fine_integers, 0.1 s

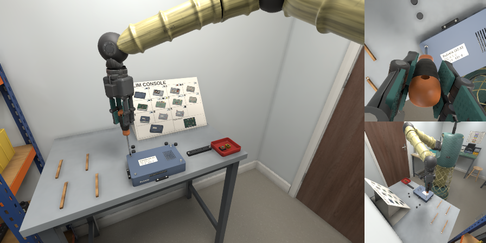R 837 -180 215, 0 1 -100, -95 -32 -1, 30. Base. Camera 329 110 472, 57 -70 -44, -77 -63 1
83654,-17992,21490,-25449,18177,75,3010,0,0,0

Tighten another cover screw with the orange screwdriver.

83804,-17977,21059,-21165,23127,3,2160,0,1,-4
